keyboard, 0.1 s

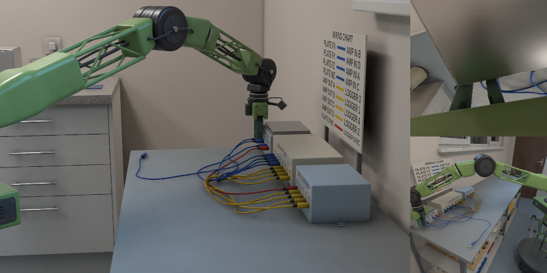R 174 506 2158, -1 100 0, 7 0 -100, 24. Base. Camera 538, 0 22 98, 100 1 0

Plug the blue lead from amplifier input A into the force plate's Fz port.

> a4 r11 s1 q1
